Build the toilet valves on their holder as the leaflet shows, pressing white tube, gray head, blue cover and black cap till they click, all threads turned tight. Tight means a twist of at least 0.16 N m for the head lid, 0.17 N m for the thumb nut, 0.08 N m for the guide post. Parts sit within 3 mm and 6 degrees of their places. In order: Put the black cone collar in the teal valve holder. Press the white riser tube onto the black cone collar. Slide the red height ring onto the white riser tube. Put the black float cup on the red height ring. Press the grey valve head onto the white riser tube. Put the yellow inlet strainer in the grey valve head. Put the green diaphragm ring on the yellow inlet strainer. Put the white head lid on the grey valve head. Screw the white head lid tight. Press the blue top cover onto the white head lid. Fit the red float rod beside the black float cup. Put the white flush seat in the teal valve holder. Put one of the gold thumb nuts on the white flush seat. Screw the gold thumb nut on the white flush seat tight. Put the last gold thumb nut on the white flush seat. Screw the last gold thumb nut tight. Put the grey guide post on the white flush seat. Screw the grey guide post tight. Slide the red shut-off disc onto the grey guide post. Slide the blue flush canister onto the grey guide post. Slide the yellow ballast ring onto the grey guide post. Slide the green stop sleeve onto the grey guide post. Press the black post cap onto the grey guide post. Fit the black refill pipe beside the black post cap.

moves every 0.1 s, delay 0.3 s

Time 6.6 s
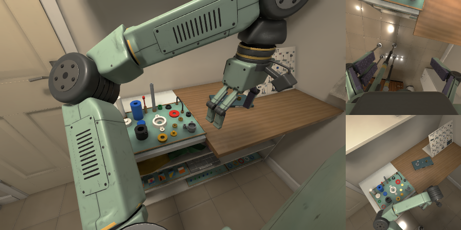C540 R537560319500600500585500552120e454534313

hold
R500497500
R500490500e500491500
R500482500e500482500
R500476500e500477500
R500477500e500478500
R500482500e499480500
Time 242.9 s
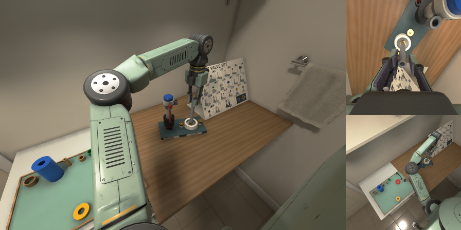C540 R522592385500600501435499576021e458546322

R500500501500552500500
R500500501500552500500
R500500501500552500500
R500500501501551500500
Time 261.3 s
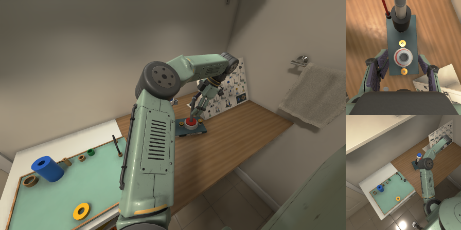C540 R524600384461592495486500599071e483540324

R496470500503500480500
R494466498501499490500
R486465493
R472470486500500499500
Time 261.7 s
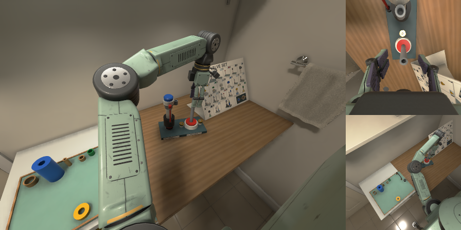C540 R522587384497600500486499599071e461543321

R460480481e465497482
R453489478499500499500e457507481
R452495477499500499500e456508478
R449498475499500499500
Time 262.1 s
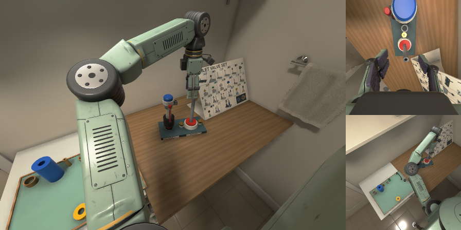C540 R512574379500600501486499599071e452538315

R450499475
R451501476499500499500
R450503476499500498500
R449505475
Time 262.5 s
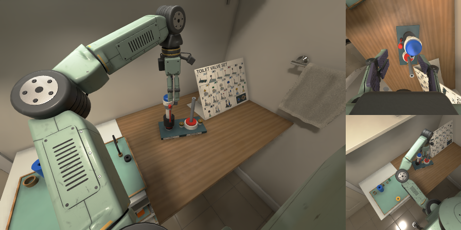C540 R491573369502600501486499599071e434541304

R450506476500500499500e469506461
R450508476500500499500e471506459
R452510476e474510462
R452512477499500498500e476515464
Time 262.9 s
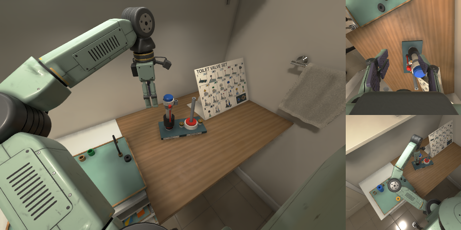C540 R470574359505600501486499599071e419544288

R452513477
R451513476500500498500
R453513476e487504460
R452513477499500499500e490501459
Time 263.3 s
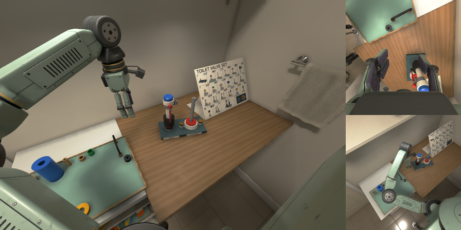C540 R450579349507600501486500599071e408550272

R452513476499500499500e491507463
R451514476e493507463
R452513477500500499500e497501464
R452512477500500499500e498503467
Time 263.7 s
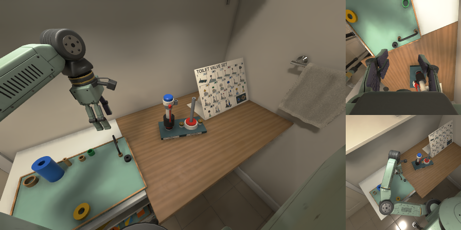C540 R430584339510600501486500599071e403553256

R453512477500500499500e497509474
R452513477500500499500e501500473
R451514476500500499500e502499475
R453512477
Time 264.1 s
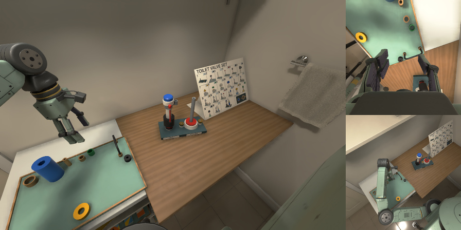C540 R410589329512599501486500599071e402556242

R453514477500500499500
R455516479e500506487
R464517482e500503490
R476516488
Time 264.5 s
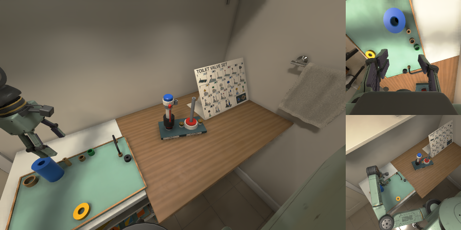C540 R390595319514599502486500599071e402558233

R488512494
R495506498
hold
hold
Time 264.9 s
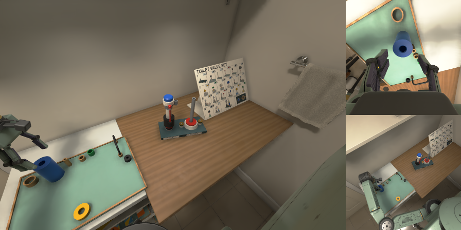C540 R379602314514599502486500599071e402560230

R499507500500500500503
R499515499500500500503
R499523499
R500526500
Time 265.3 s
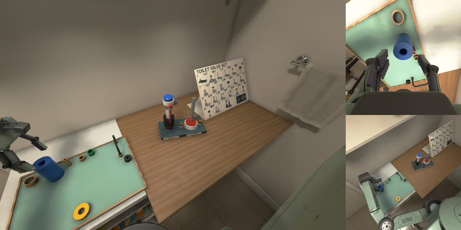C540 R378603314514599502486500599071e401561230

R500523500
R500517500
R500508500
hold
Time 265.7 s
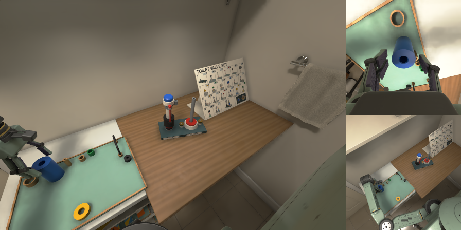C540 R378613314514599502486500599074e401566229

hold
R500500500500500500477
hold
hold
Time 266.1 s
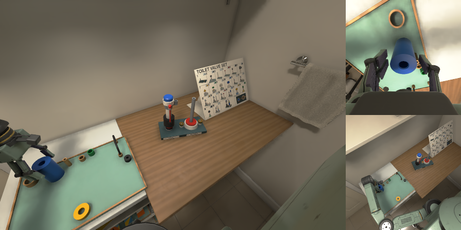C540 R378615314514599502486500599074e400567228

hold
hold
hold
R500499500
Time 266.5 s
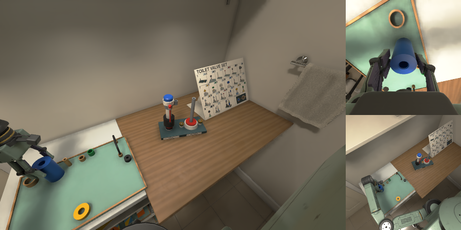C540 R378615314514599502486500599054e400567228

R500491500
R500481500
R500469500
R502462500
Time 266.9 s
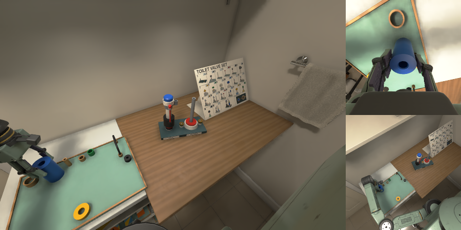C540 R378614314514599502486500599054e401566228

R507463501
R515470503
R529478505
R543481507
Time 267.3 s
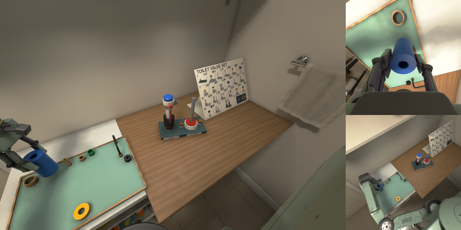C540 R379600314514599502486500599054e402559230

R550484507
R551487508e505486499
R552488508
R554488509
